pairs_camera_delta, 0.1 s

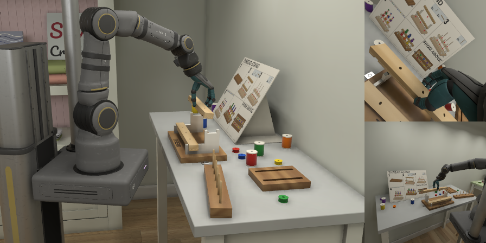R 63 -59 1450, -19 96 22, 96 14 22, 25, tips 14 20 105, 20 58 105, 6 58 105. Base. Camera 465, 0 -97 -26

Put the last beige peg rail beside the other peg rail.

position x=+9 y=+28 z=-22 rotation rx=-0.6 ry=+0.2 rz=+1.1 grip=-15 thumb thumb_x=+2 thumb_y=+17 thumb_z=-4 index index_x=-1 index_y=-9 index_z=-3 middle middle_x=+0 middle_y=-8 middle_z=-3 | base forward=+0 left=+0 turn_left=+0.0
